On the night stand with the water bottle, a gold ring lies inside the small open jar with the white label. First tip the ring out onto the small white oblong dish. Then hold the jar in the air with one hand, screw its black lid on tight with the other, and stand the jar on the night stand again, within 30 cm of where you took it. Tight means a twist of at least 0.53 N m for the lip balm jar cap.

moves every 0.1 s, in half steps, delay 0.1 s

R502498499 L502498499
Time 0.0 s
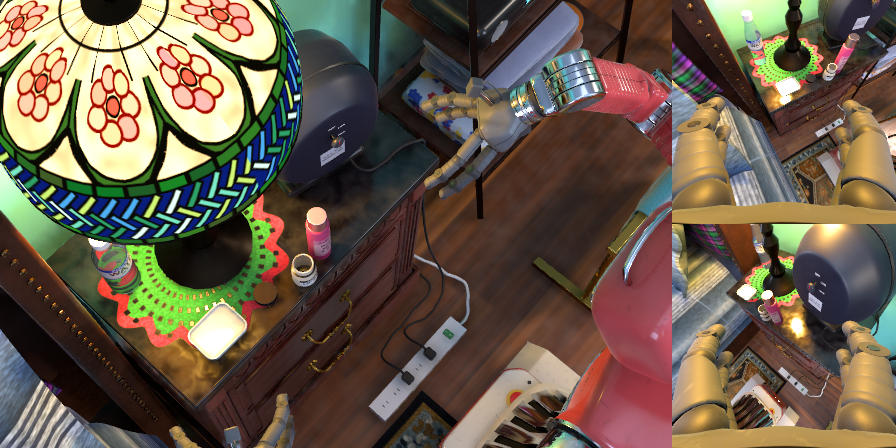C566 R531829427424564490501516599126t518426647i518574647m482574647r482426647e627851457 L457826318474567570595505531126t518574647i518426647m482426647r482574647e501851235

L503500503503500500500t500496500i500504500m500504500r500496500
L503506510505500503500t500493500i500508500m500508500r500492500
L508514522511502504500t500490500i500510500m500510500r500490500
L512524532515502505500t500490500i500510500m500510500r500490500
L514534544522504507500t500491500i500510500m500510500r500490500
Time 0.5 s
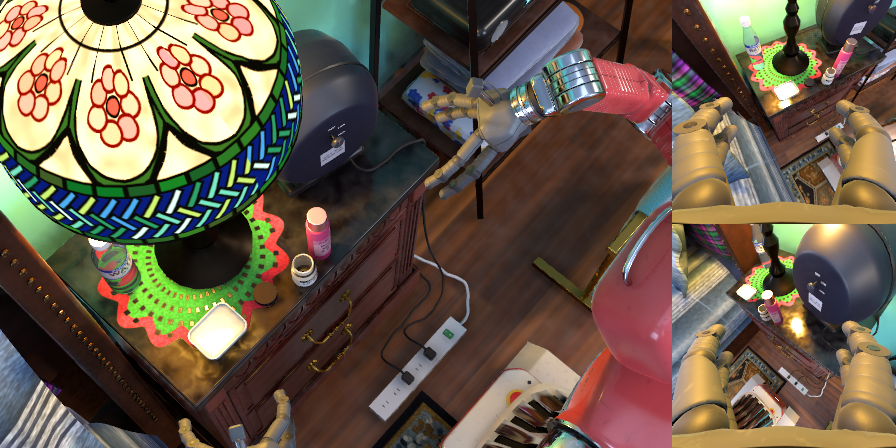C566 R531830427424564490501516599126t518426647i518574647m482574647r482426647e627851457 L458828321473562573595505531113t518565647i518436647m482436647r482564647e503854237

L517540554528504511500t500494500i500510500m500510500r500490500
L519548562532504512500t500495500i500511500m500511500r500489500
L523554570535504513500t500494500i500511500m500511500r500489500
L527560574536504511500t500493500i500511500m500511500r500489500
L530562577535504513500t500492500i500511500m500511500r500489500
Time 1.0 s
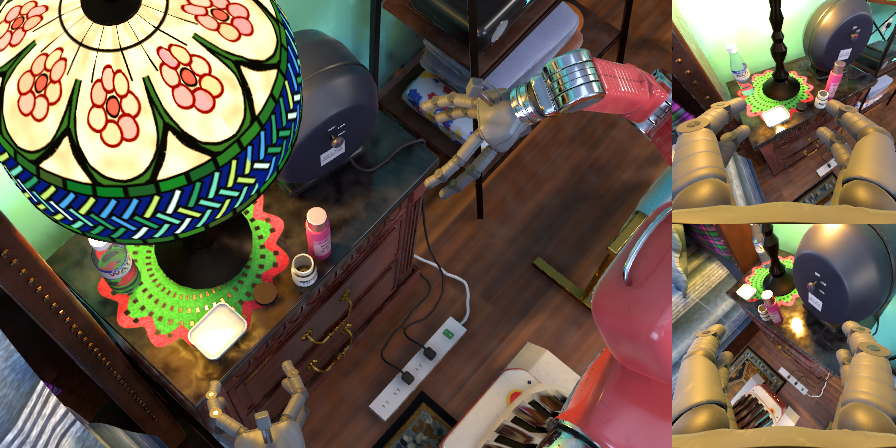C566 R531829427424564490501516599126t518426647i518574647m482574647r482426647e627851457 L463840337471539588596506529086t518553647i518452647m482452647r482548647e517875246

L532562578529502509500t500492500i500512500m500512500r500489500e600572567
L534562576524500506500t500492500i500505500m500505500r500495500e596558565
L538562575518498503500t500492500i500505500m500505500r500495500e591546559
L540562571514498501500t500492500e586534550
L542562570511498498500t500496500e581526549
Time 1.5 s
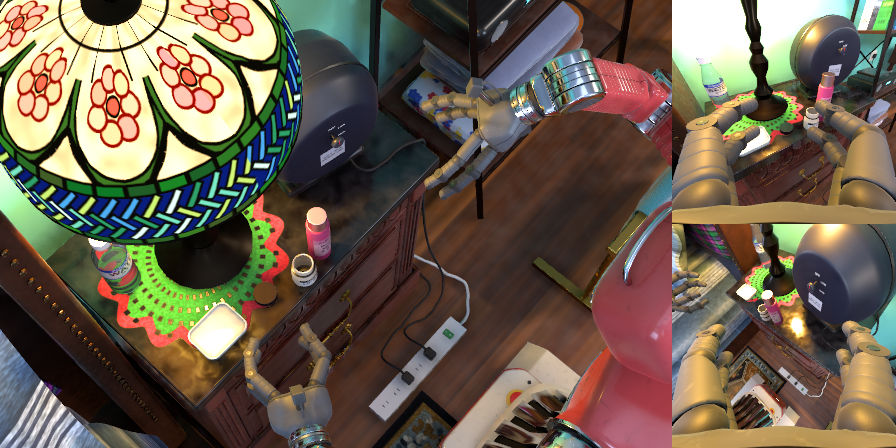C566 R531830427424564490501516599126t518426647i518574647m482574647r482426647e627851457 L471856358470517594595506530061t518541647i518463647m482463647r482537647e541892263

L540560568509496498500t500499500
L539560567506496498500t500496499i500507499m500507499r500493499
L535558565505496496500t500498500i500500499m500500499r500499500
L525556560503496497500t500497499i500503499m500503499r500497499
L517550554503498497500t500499500i500497500m500497500r500503500
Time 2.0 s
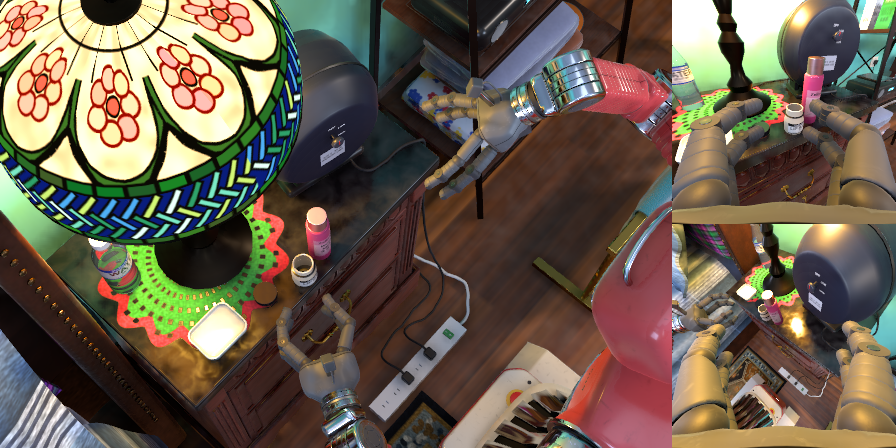C566 R531830427424564490501516599126t518426647i518574647m482574647r482426647e627851457 L480871375467511594594501533052t518536647i518467646m482467646r482532647e559897274

L509546547e519504531
L503538540
L499530533500498500500
L495526525
L494516518
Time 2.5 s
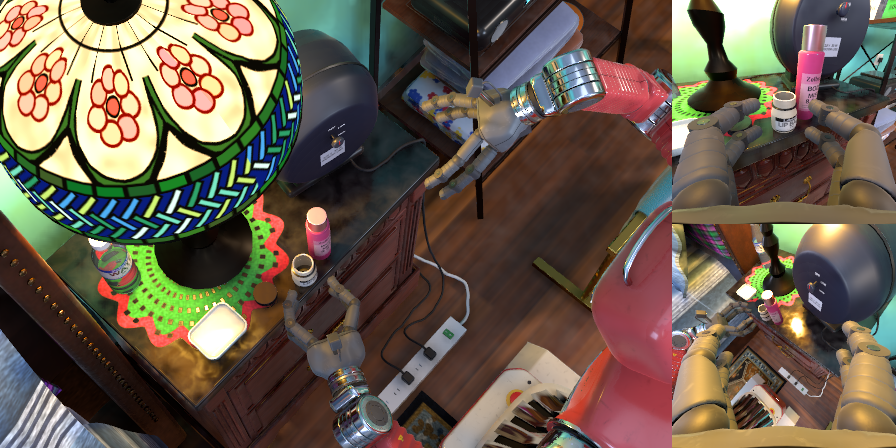C566 R531830427424564490501516599126t518426647i518574647m482574647r482426647e627851457 L481882386466511593594500534053t518535646i518465646m482465646r482535646e564898282

L496512514
L498504507
hold
L502498499
hold
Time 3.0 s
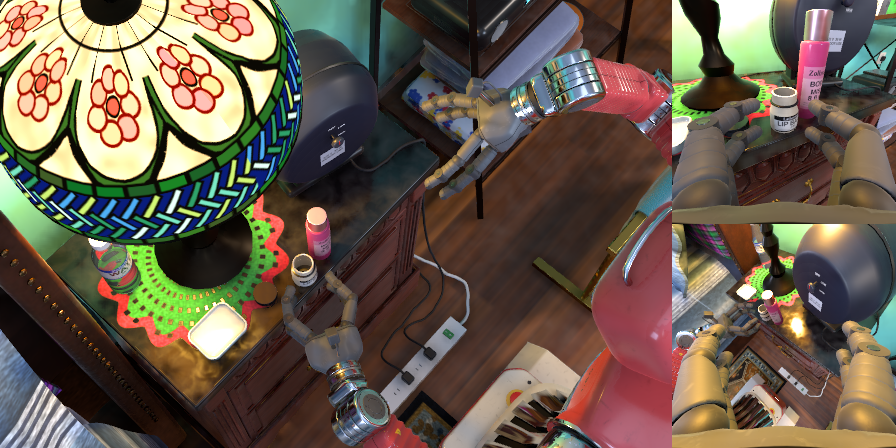C566 R531829427424564490501516599126t518426647i518574647m482574647r482426647e627851457 L481885388466511593594500534053t518535646i518465646m482465646r482535646e563898284

hold
hold
hold
L502494499
hold
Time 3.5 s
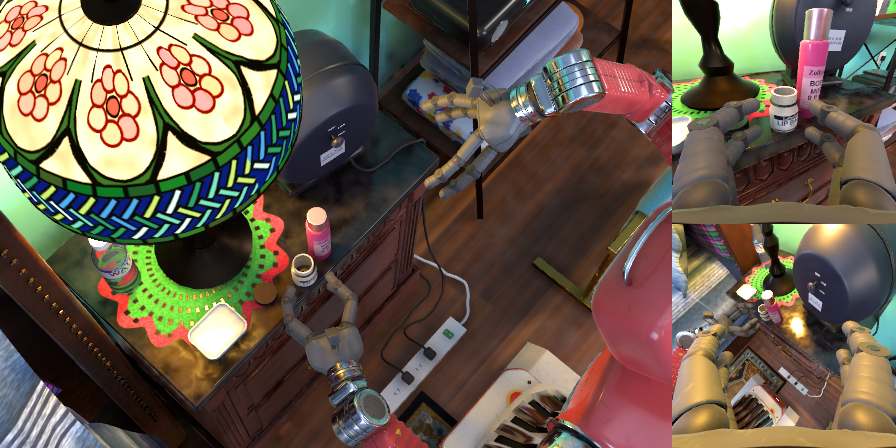C566 R531830427424564490501516599126t518426647i518574647m482574647r482426647e627851457 L481885388466511593594500534053t518535646i518465646m482465646r482535646e563898283

hold
hold
L498500507
L495504515
L490510525
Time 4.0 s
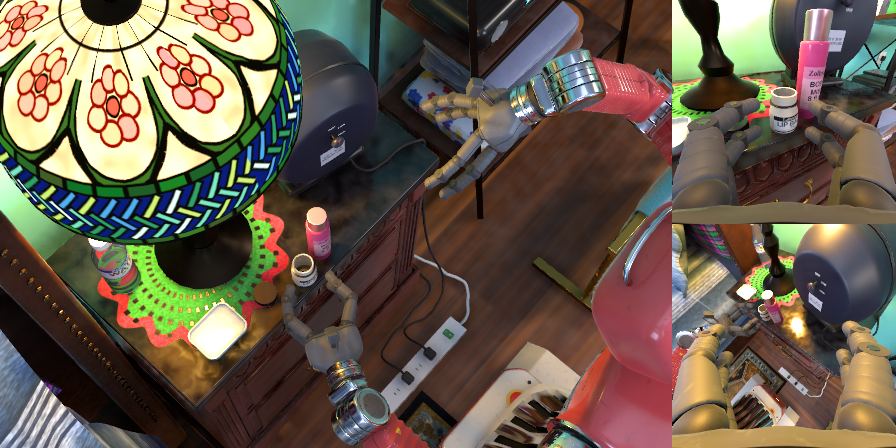C566 R531829427424564490501516599126t518426647i518574647m482574647r482426647e627851457 L480885389466511593594500534053t518535646i518465646m482465646r482535646e563898284

L489512530
L489512530
L491510526502500499500
L493506519
L496502514
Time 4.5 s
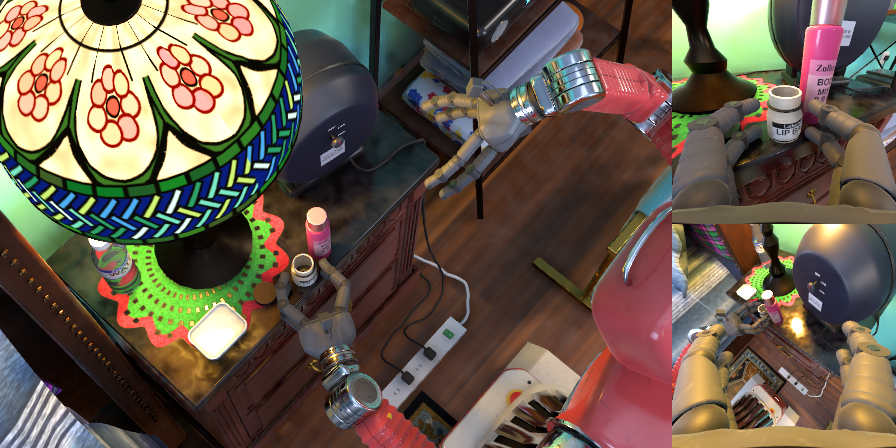C566 R531830427424564490501516599126t518426647i518574647m482574647r482426647e627851457 L478889396466510593594499534053t518535646i518465646m482465646r482535646e559898289

hold
hold
hold
Lt500497500i500503500m500503500r500497500
Lt500495500i500505500m500504500r500495500
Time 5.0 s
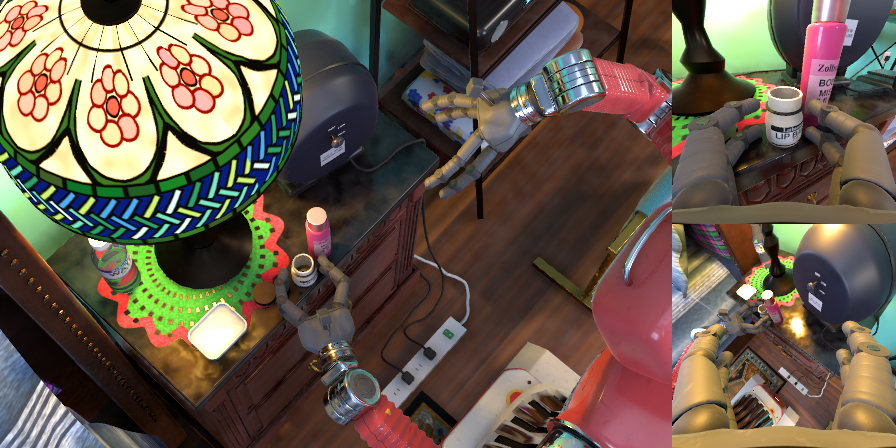C566 R531829427424564490501516599126t518426647i518574647m482574647r482426647e627851457 L477889398466510593594500534053t518534646i518465646m482466646r482535646e558898290

Lm500504500
Lt500495500i500504500m500504500r500495500
Lt500495500i500504500m500504500r500495500
Lt500495500i500504500m500504500r500495500
Lt500495500i500504500m500504500r500495500
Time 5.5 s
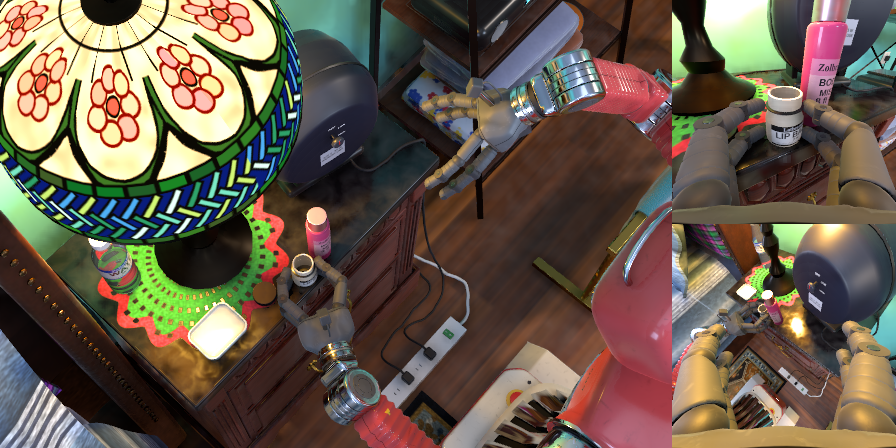C566 R531830427424564490501516599126t518426647i518574647m482574647r482426647e627851457 L477889398466510593594499534039t518527646i518472646m482470646r482529647e558898290

Lt500495500i500504500m500501500r500499500
Lt500501500i500504500m500499500
Lt500489497i500516496m500517496r500483495
Lt500477490i500531487m500534487r500467486
Lt500468484i500542477m500544478r500456476
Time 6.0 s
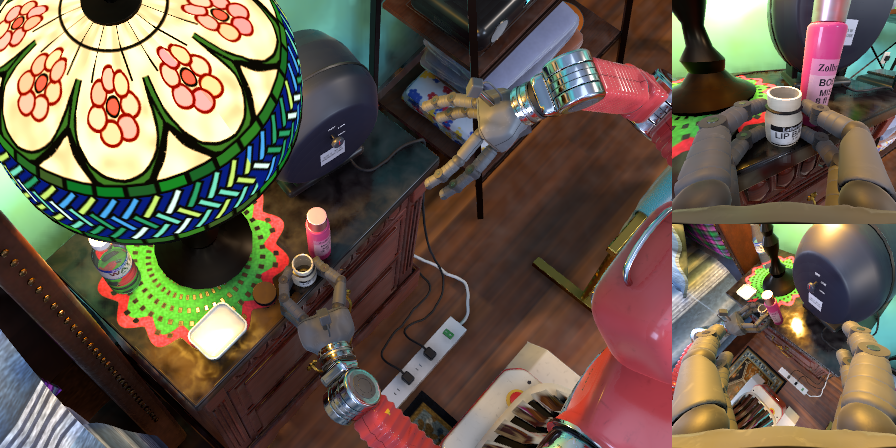C566 R531830427424564490501516599126t518426647i518574647m482574647r482426647e627851457 L477889398466510593594499534032t518524647i518475646m482472646r482526646e558898290

Lr500457477
Lt500471486r500458478
hold
hold
hold
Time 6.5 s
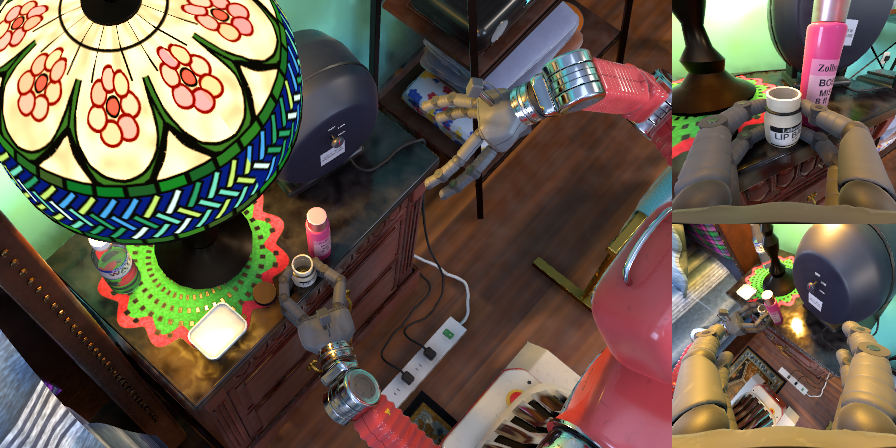C566 R531829427424564490501516599126t518426647i518574647m482574647r482426647e627851457 L477889398466510593594499534030t519522646i518476646m482473646r482524646e558898290

hold
hold
hold
hold
hold
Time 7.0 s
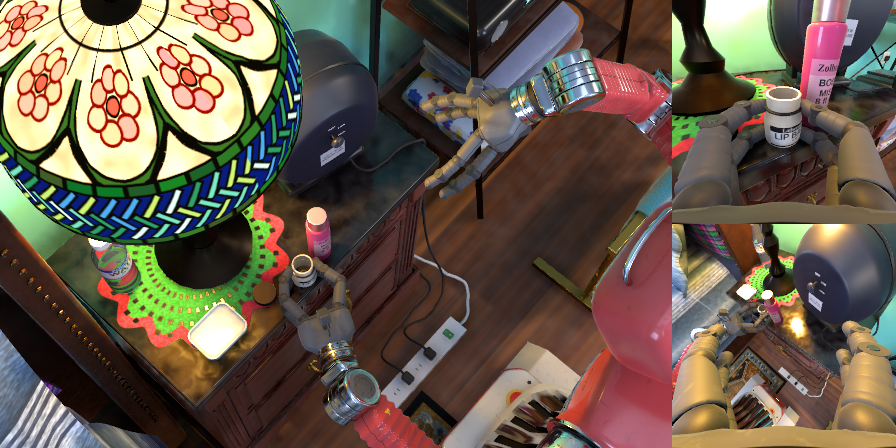C566 R531829427424564490501516599126t518426647i518574647m482574647r482426647e627851457 L477889398466510593594500534030t519522646i518476646m482473646r482524646e558898290

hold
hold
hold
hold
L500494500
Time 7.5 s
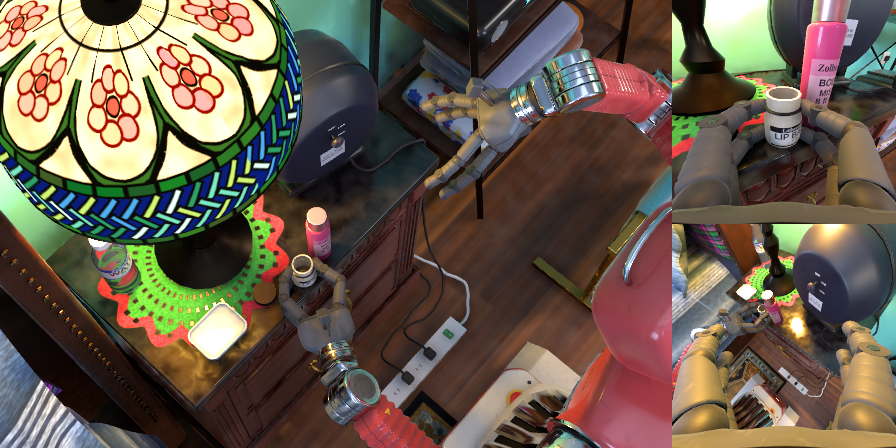C566 R531829427424564490501516599126t518426647i518574647m482574647r482426647e627851457 L477889398466510593594500534030t519522646i518476646m482473646r482524646e558898290

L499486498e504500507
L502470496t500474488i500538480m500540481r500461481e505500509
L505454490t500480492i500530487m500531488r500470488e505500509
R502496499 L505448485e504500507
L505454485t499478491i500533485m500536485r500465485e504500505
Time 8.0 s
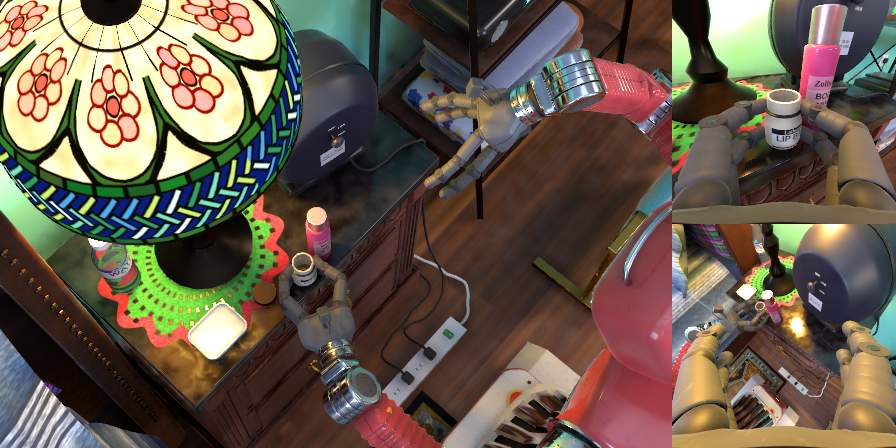C566 R531830427424564490501516599126t518426647i518574647m482574647r482426647e627851457 L478883397466511593594499534029t519521645i518477646m482473646r482525646e559898292

L505468490t499475488i500537481m500540481r500461481e503500503
Lt500472486i500541478m500543478r500458478e501500502
L502492499
Lt500472487
hold
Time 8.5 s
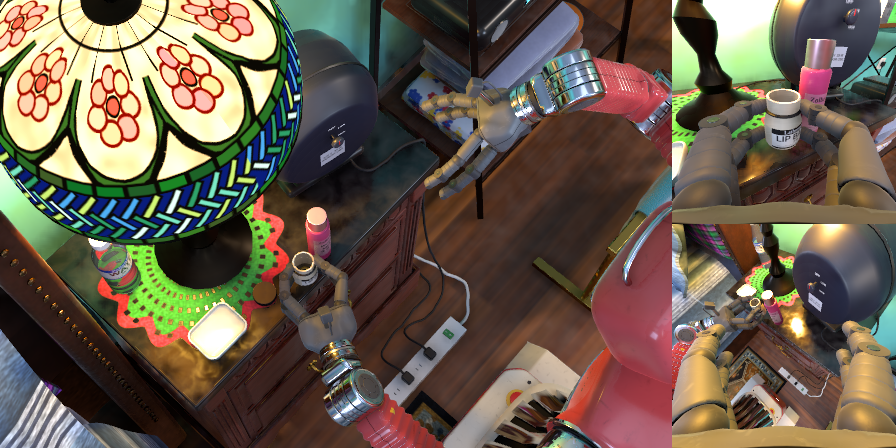C566 R531829427424564490501516599126t518426647i518574647m482574647r482426647e627851457 L478878395466510593594499534028t519521645i518477646m482473646r482524646e560898293

L500506503
L498522507
L498534513
L497542515
L499536511e497500497
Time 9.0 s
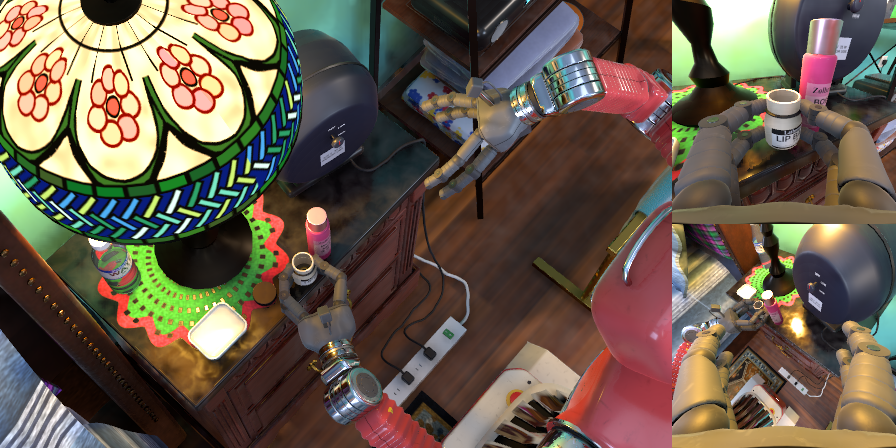C566 R531829427424564490501516599126t518426647i518574647m482574647r482426647e627851457 L478883397466510593594499534028t519521645i518477646m482473646r482524646e559898292

L498524504e500500497
L500512500e500500497
Le500500497
hold
hold
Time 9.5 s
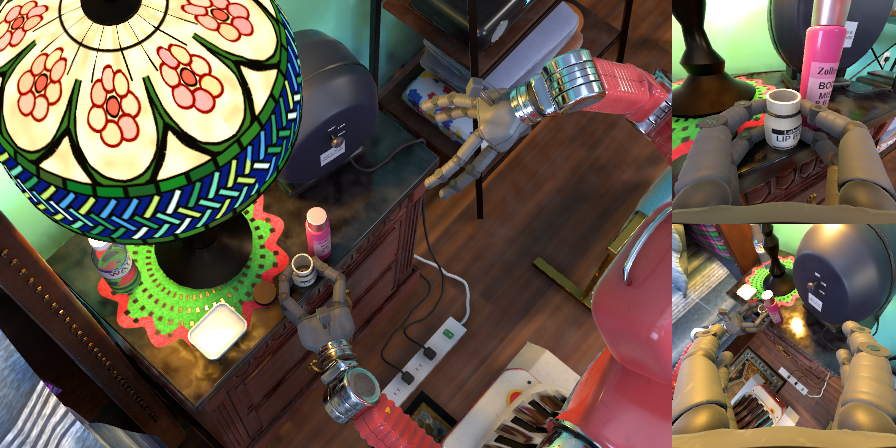C566 R531829427424564490501516599126t518426647i518574647m482574647r482426647e627851457 L477888398466510593594499534028t519521645i518477646m482473646r482524646e559898291

Lt500486495i500523492m500524492r500477492
Lt499500500i500501500m500501500r500499500
Lt500501500i500499500m500499500r500501500
hold
Lt500500499
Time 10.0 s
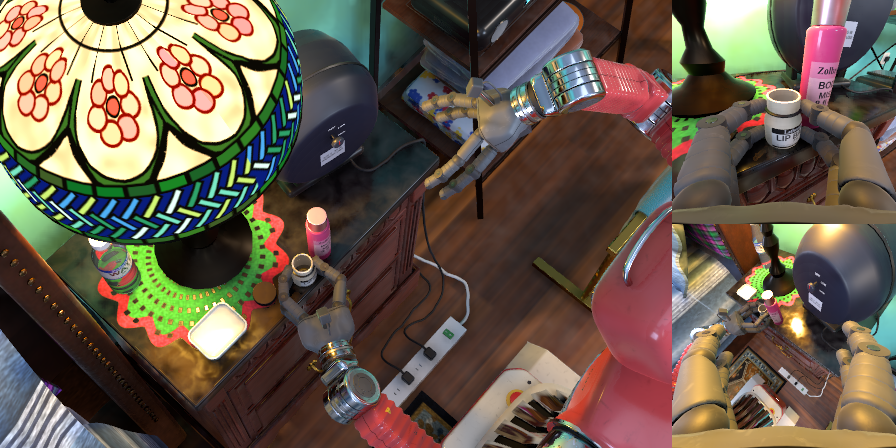C566 R531829427424564490501516599126t518426647i518574647m482574647r482426647e627851457 L477888398466510593594499534033t519523646i518474646m482470646r482527646e559898291

Li500500499m500500499r500500499
Lt500505500i500496500m500496500r500504500
Lt500508501i500494500m500495500r500505500
Li500495501m500496501
L502496499m500499501r500502501
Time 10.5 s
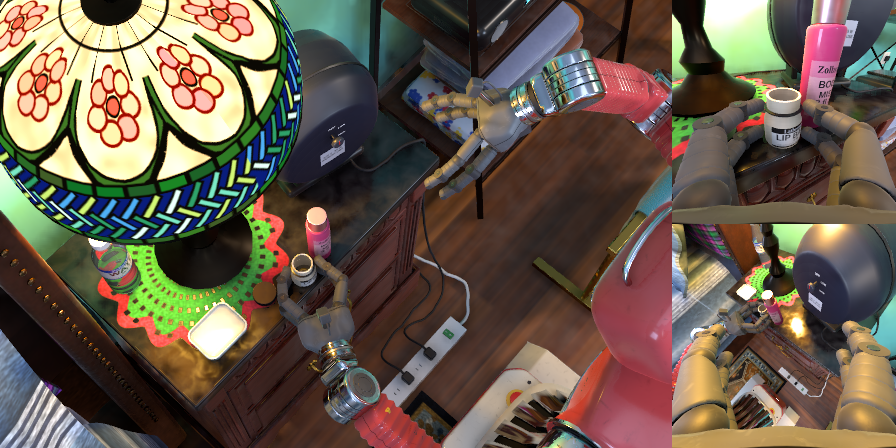C566 R531829427424564490501516599126t518426647i518574647m482574647r482426647e627851457 L477888398466510593594499534043t519529646i518470646m482467646r482530646e559898291

Lm500501501
Lm500503500
hold
L502498499
L502500499
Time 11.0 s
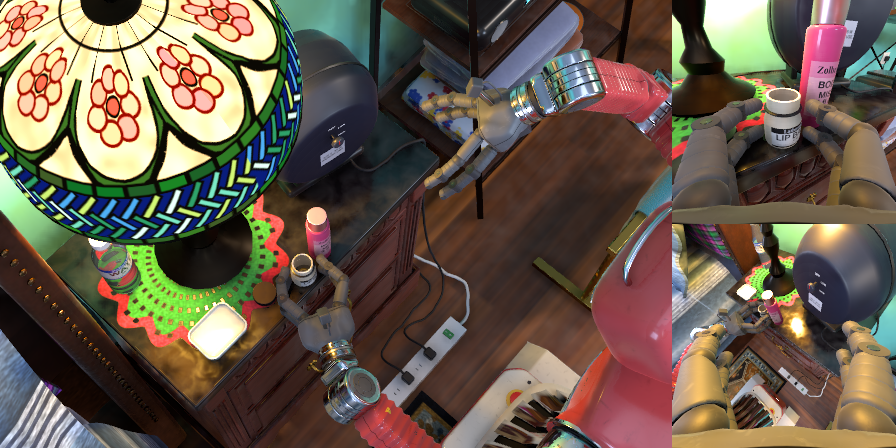C566 R531829427424564490501516599126t518426647i518574647m482574647r482426647e627851457 L477888398466510593594499534047t519531646i518468647m482468647r482532647e559898291

L502502499
hold
hold
Lt500499501i500502500m500502500r500498500
Lt500496501i500505500m500505500r500495500
Lt500495500r500495500
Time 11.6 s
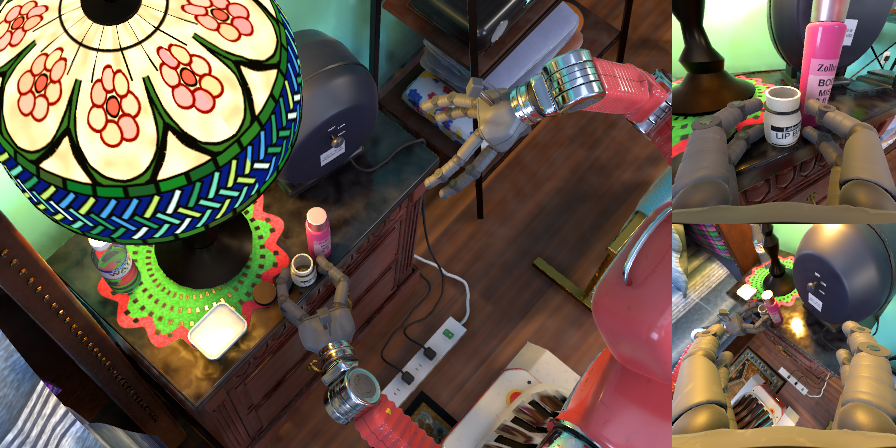C566 R531829427424564490501516599126t518426647i518574647m482574647r482426647e627851457 L477889398466510593594499534046t519531647i518469647m482469647r482531647e559898291

Lt500494500i500505500m500505500r500495500
Lt500494500i500505500m500505500r500494500
Lt500495500i500505500m500501500r500499500
Lt500499499i500501499m500502499r500498499
Lt499488496i500518494m500520494r500481494
Lt499476490i500534485m500536485r500465485
Lt500468485i500543477m500545477r500455476
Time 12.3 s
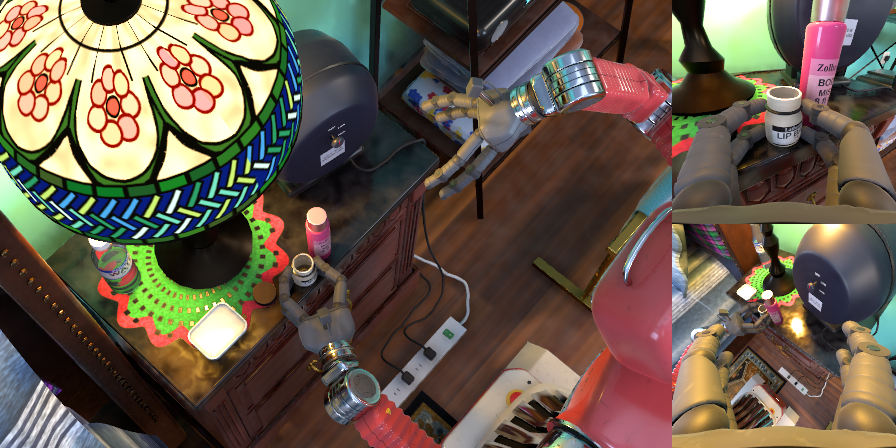C566 R531829427424564490501516599126t518426647i518574647m482574647r482426647e627851457 L477889398466510593594500534032t519523646i518476646m482473646r482526647e559898291

hold
Lt500470485
hold
Lr500457477
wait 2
L500490500
L500480497
L502462493t500473487i500539480m500541480r500460480
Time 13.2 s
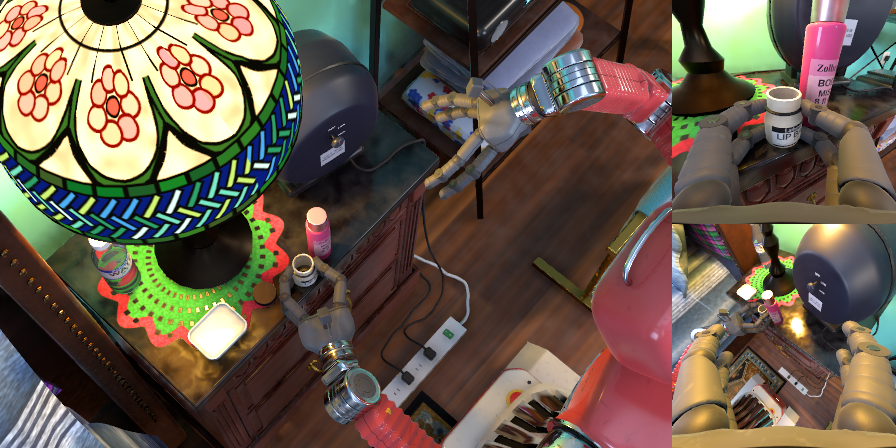C566 R531829427424564490501516599126t518426647i518574647m482574647r482426647e627851457 L477889398466511593594499534030t519522646i518476646m482473646r482525646e559898291

L505448488t500479492i500531487m500533487r500468487
L507448486e505500509
L505458488t500476490i500535484m500537484r500464484e505500509
L503474492t500473487i500539480m500541480r500460480e503500503
Lt499470485i500542477m500544477r500457476e500498500
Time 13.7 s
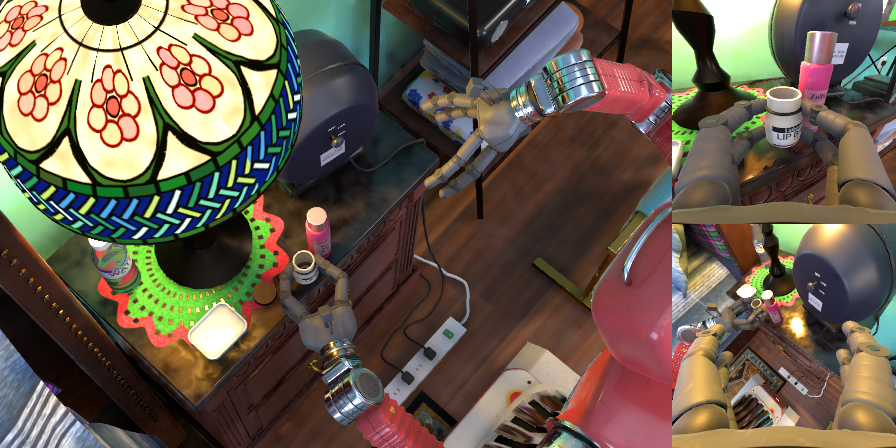C566 R531829427424564490501516599126t518426647i518574647m482574647r482426647e627851457 L478879396466510593594499534030t519522646i518476646m482473646r482525646e560898293

hold
Lr500457477
L497498497499500498500t500471486
L487496488497498484500
L472494477493494467500
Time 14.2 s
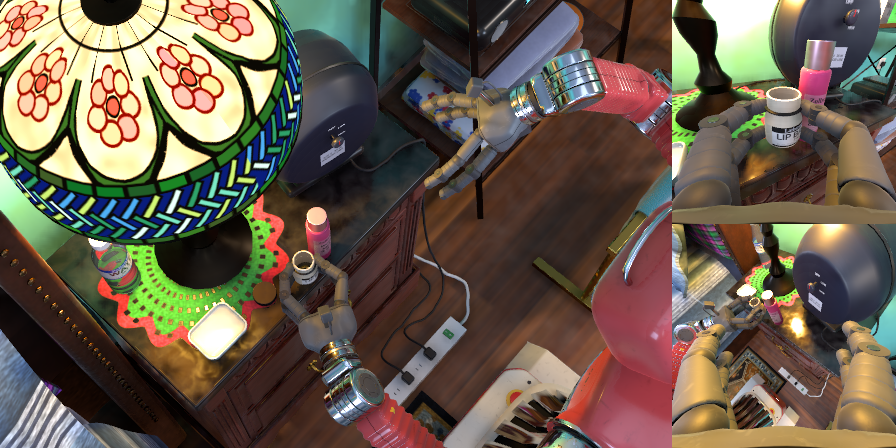C566 R531829427424564490501516599126t518426647i518574647m482574647r482426647e627851457 L478878395466512593594498534030t518522646i518476646m482473646r482525646e560898293

L456492464487488445500e475496553
L441494453484486429500e446492563
L432492448482484418500e413486562
L430496447481482416500e391478551
L432494448481482416500e383468542
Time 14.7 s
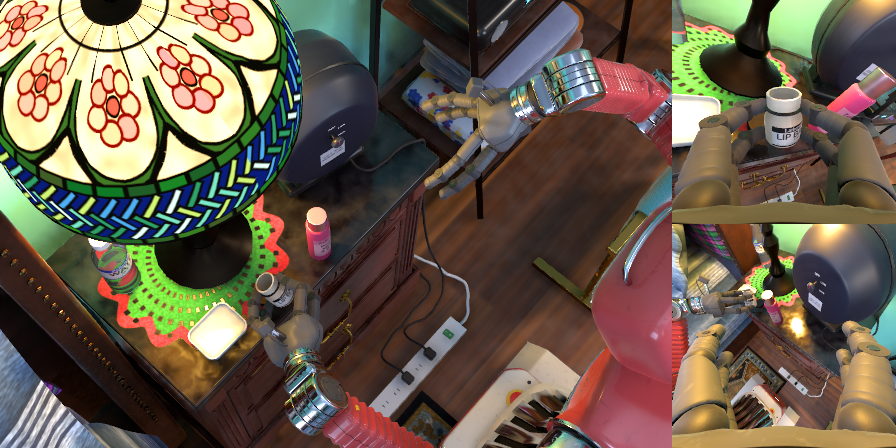C566 R531829427424564490501516599126t518426647i518574647m482574647r482426647e627851457 L465878384471541587575454547030t519522646i518476646m482473646r482525646e549897304

L438498456485480418500e380466508
L451500471493472421500e403472483
L471508488500464429500e446484480
L488510505505456435500e484492503
L492510512509454437500e498498510
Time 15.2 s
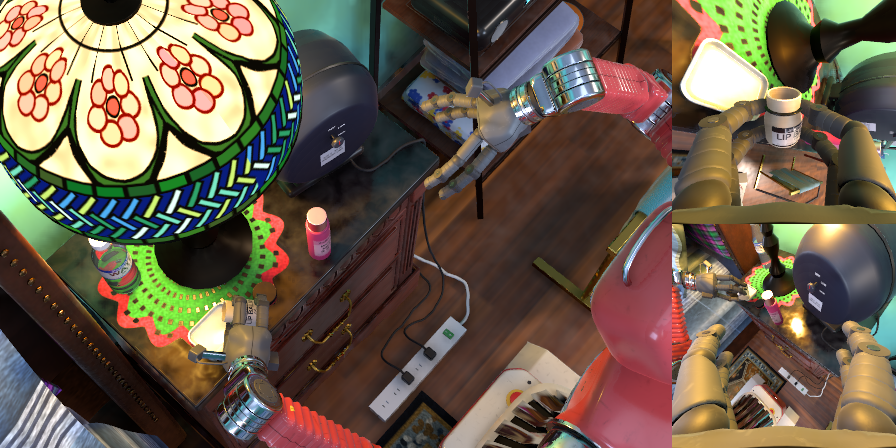C566 R531829427424564490501516599126t518426647i518574647m482574647r482426647e627851457 L453880377488560579518423561030t519522646i518476646m482473646r482525646e525890307

L492510512509456443500e502500511
L491504508508460448500e503498519
L494500505506466458500e500496513
L495498504505474469500e496498498
L494496502505482478500
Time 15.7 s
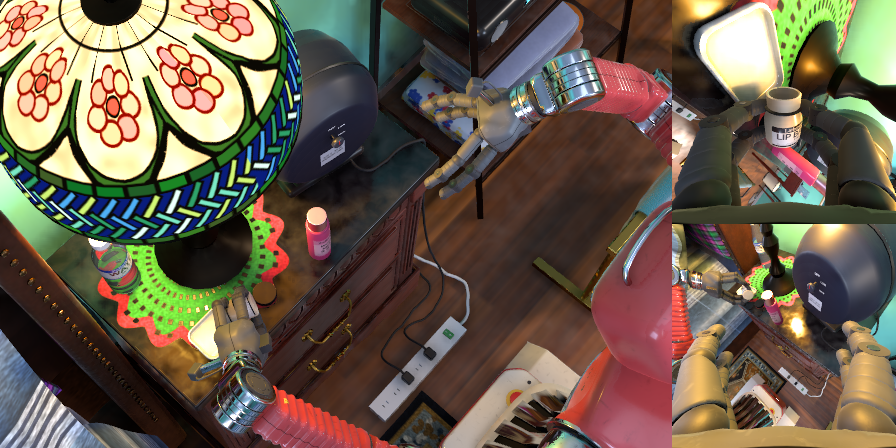C566 R531829427424564490501516599126t518426647i518574647m482574647r482426647e627851457 L451882379488561579462424553030t519522646i518476646m482473646r482525646e524889310

L496496501503486482500
L498496501501490486500
L497496500502492487500
L499496498503492492500
L499496498505492490500
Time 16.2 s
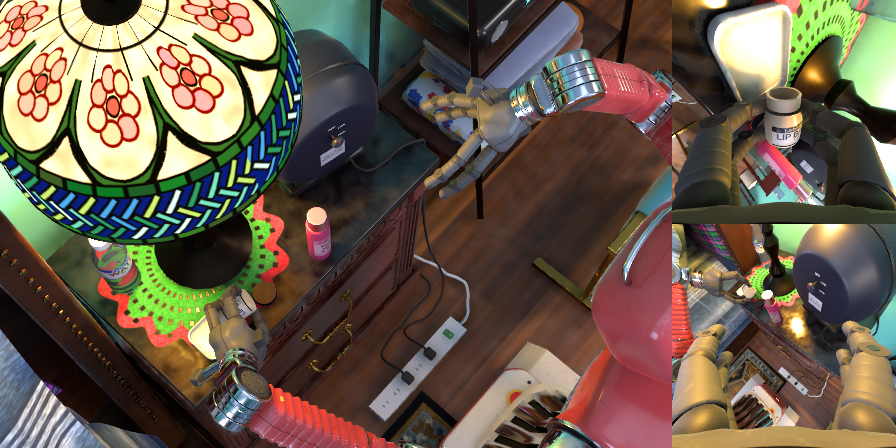C566 R531829427424564490501516599126t518426647i518574647m482574647r482426647e627851457 L449882380488560579446429546030t519522646i518476646m482473646r482525646e523888311

L493496495513482475500
L486496493524470458500
L481496490535462443500e525496542
L480496486542460435500e526494549
L484498485539466438500e520492541
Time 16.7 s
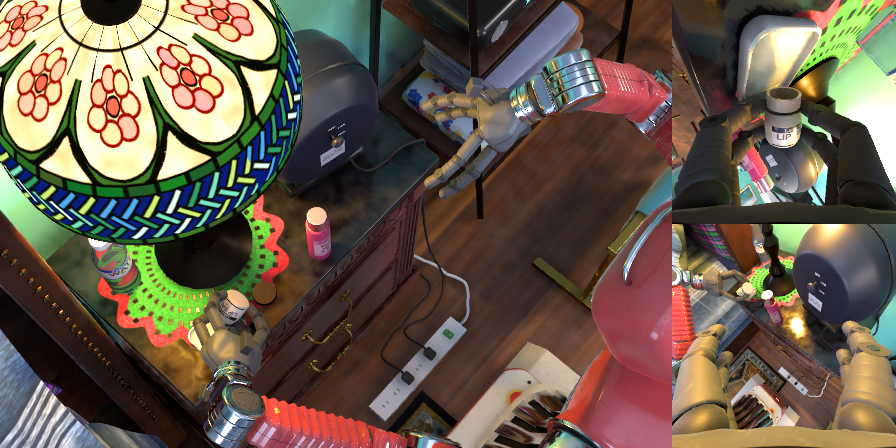C566 R531829427424564490501516599126t518426647i518574647m482574647r482426647e627851457 L446881378487548587418446517030t519522646i518476646m482473646r482525646e527888317

L488500486531472444500e516494531
L492496491520482465500
L496496493508492485500
L495496488
L492496481
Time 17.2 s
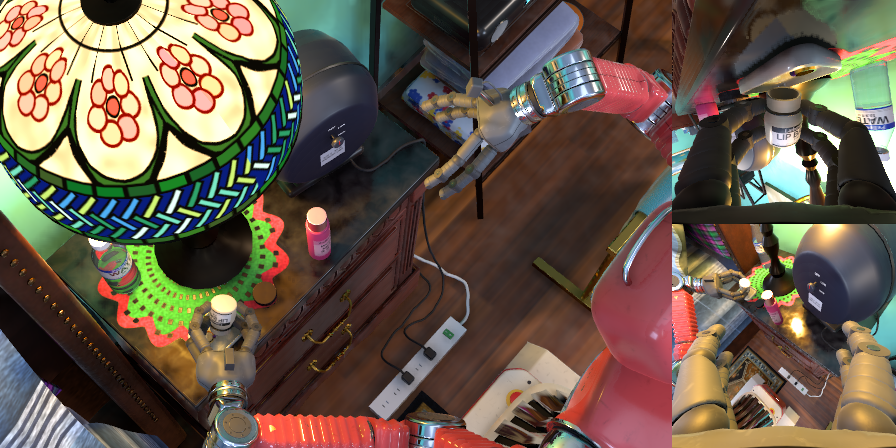C566 R531829427424564490501516599126t518426647i518574647m482574647r482426647e627851457 L443881376485535593403476494030t519522646i518476646m482473646r482525646e530887324

L485496473
L484492469
L486476475
L491460484e480490501
L495454491
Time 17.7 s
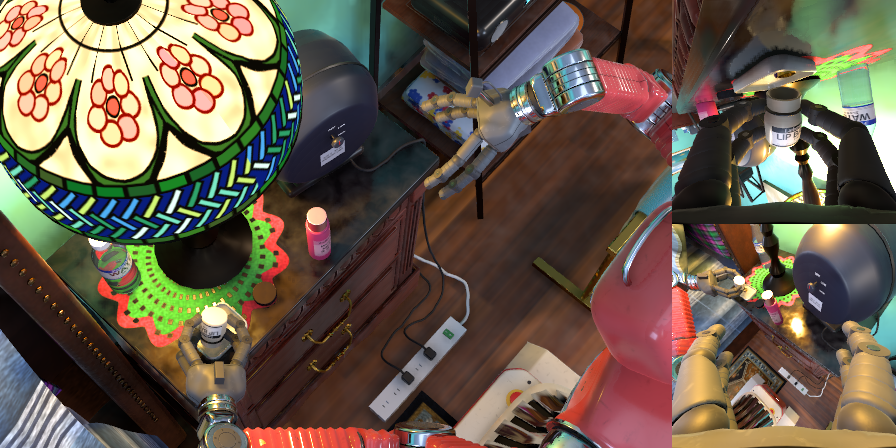C566 R531829427424564490501516599126t518426647i518574647m482574647r482426647e627851457 L440879370485535593403475494030t519522646i518476646m482473646r482525646e526887320

L498460494e485494495
L502476496e490502488
hold
hold
hold
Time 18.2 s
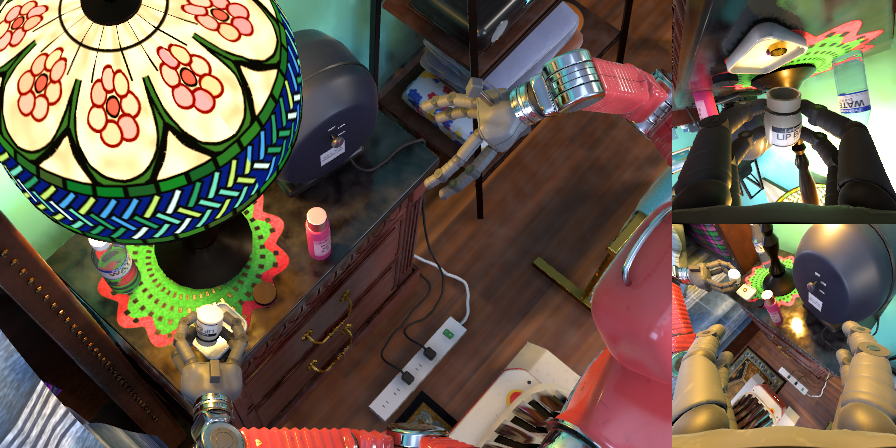C566 R531830427424564490501516599126t518426647i518574647m482574647r482426647e627851457 L439873369485535593403475494030t519522646i518476646m482473646r482525646e523886319

R497502490t500502500i500499500m500499500r500501500 L506494498500504513500
R487510479t500505500i500495500m500495500r500505500 L509492495499508530500
R475524461498502501500t500508500i500492500m500492500r500508500 L515488490496516551500
R466534445498504501500t500510500i500490500m500490500r500510500 L522484486495522571500e520518465
R455548426497506500500t500510500i500490500m500490500r500510500 L527484485492524583500e524520461
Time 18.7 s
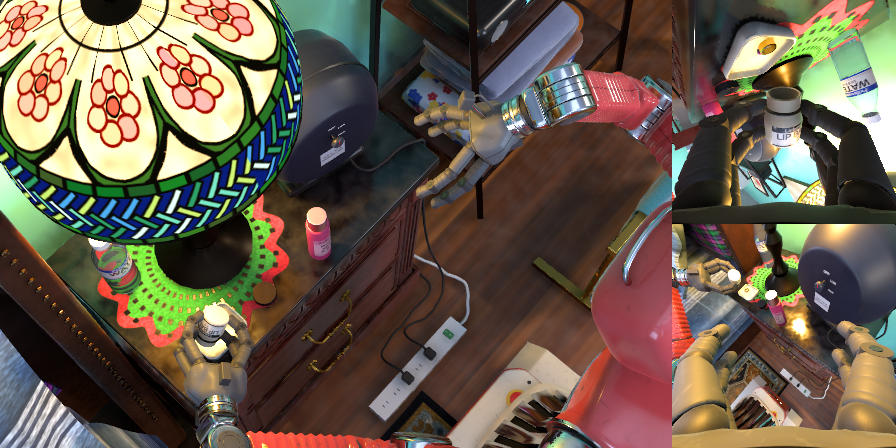C566 R527833422424564490502517599117t518433647i518567647m482567647r482433647e624852456 L441871368484533593413451502030t519522646i518476646m482473646r482525646e524887316

R444556414498506501500t500507500i500490500m500490500r500510500 L528484484492524589500e526522457
R438564406497506503500t500505500i500489500m500489500r500511500 L528486484493524590500e525522452
R437566402496506501500t500505500i500489500m500489500r500511500 L528488484492524592500e525520452
R437566402496508501500t500506500i500489500m500489500r500511500 L528492484490522593500e528518452
R435564403498508501500t500507500i500489500m500489500r500511500 L528496484490522593500e532516454
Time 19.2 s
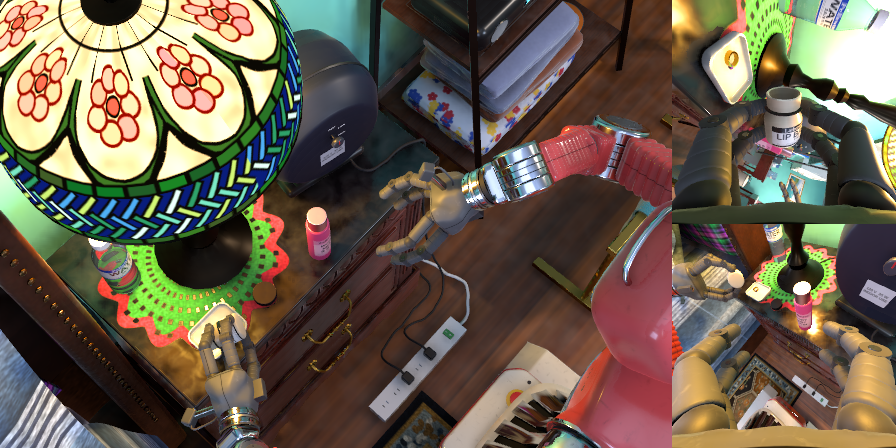C566 R512849400423564493507520598089t518445647i518550647m482550647r482450647e609863444 L448868364480526595475405521030t519522646i518476646m482473646r482525646e530893305

R431564417501508502500t500508500i500496500m500496500r500504500 L528498484489520591500e533514456
R424564433506510500500t500508500i500496500m500496500r500504500 L528498484489518591500e533512456
R415566457511514498500t500505500i500500499m500500499r500500499 L528500484489518591500e534512457
R410562478519516497500t500504499i500486498m500486498r500514498 L527504485489516591500e536510459
R405560500521518497500t500498500i500499500m500499500r500501500 L527508485487514593500e540508460
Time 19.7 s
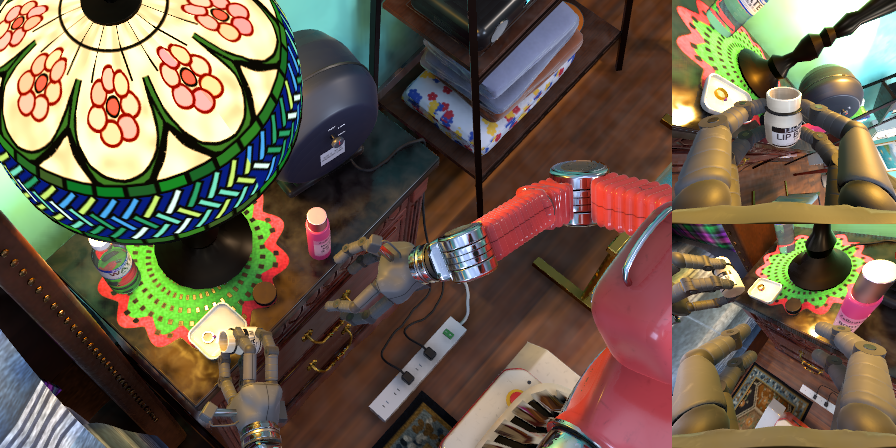C566 R492866383423564504517515597070t518456647i518542647m482542647r482458647e594869427 L455868360478519596554421528030t519522646i518476646m482473646r482525646e538896294

R405556516521516497500t500501500 L527512485486512591500e541508462
R409550526516512497500t500503500i500501500m500501500r500499500 L527512485486512591500e541506465
R419542525511508498500i500502500m500502500r500498500 L525512486488510584500t500471486i499542477m499544477r499458478e538504470
R433534523 L521506487491508566500e530502477
R449524517 L513504491495506544500
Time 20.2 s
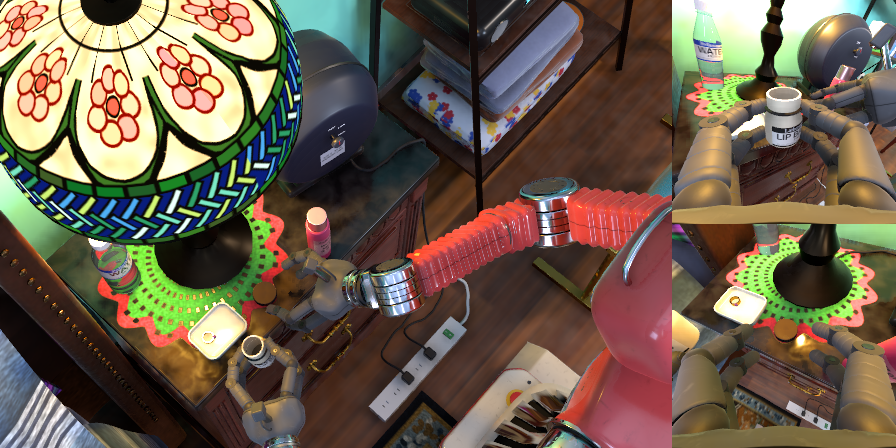C566 R469880387427564521528500596065t518459647i518540646m482540646r482460646e581865416 L461872357475512596595486526030t519522646i518476646m482473646r482525646e548898284

R468516515 L507500496498504523500
R479508510
R491502505
hold
hold
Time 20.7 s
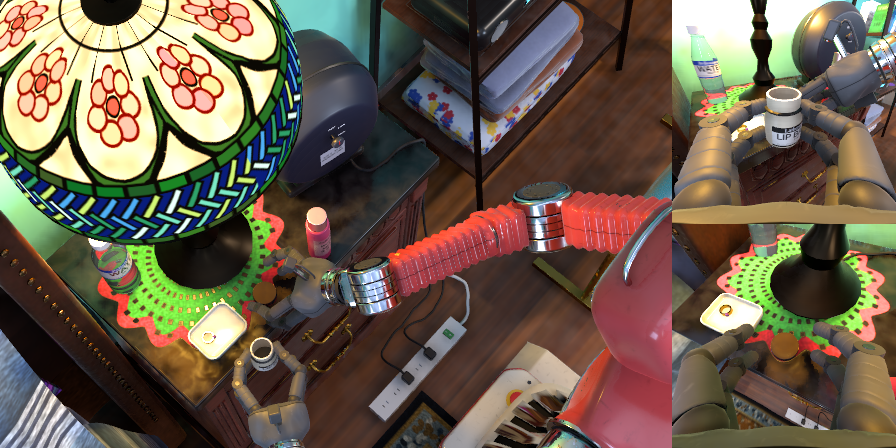C566 R463884389426564521528500596066t518459647i518541647m482541647r482459647e577863413 L463872356476510597597500524030t519522646i518476646m482473646r482525646e551898282

hold
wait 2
R503496500
R503494500
hold
R500496500
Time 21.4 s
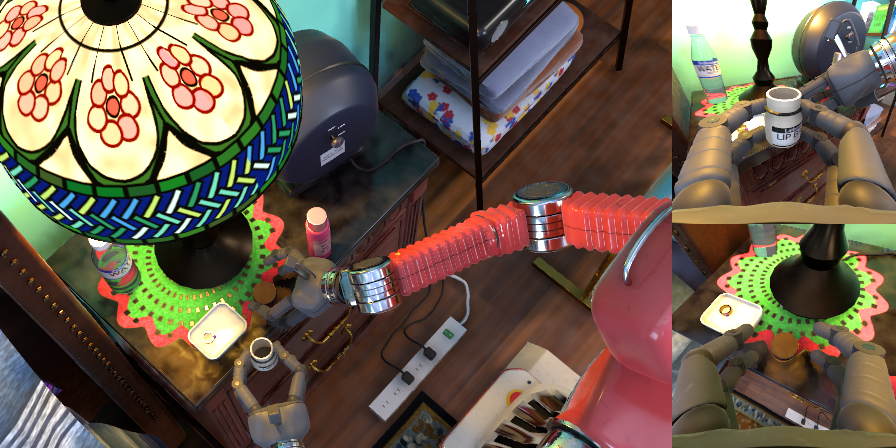C566 R463883389426564521528500596066t518459647i518541647m482541647r482459647e578863413 L463872356476510597597500524030t519522646i518476646m482473646r482525646e551898282

hold
Rt500502500i500498500m500498500r500502500
R494500500t500505500i500495500m500495500r500505500
R489506502t500508500i500491500m500491500r500509500 Li499542477m499544477r499458478
R481512506t500510500i500489500m500489500r500511500
R477516507i500493500m500493500r500507500 Li499542477m499544477r499458478
